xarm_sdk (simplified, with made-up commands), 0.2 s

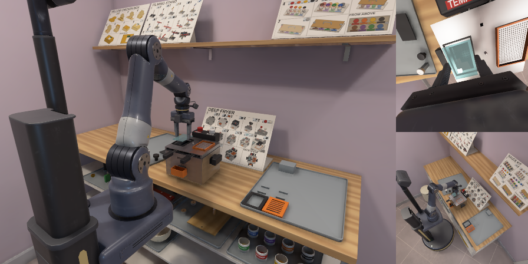R 475 109 188, 0 0 -100, 7 -100 0, 59. Base. Camera -376 -580 563, 78 55 -31, 57 -82 0
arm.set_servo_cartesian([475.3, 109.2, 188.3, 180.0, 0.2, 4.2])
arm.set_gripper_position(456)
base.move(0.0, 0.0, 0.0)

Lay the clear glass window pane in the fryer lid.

arm.set_servo_cartesian([475.0, 108.9, 186.8, 180.0, 0.2, 4.2])
arm.set_gripper_position(382)
base.move(0.0, 0.2, 0.0)
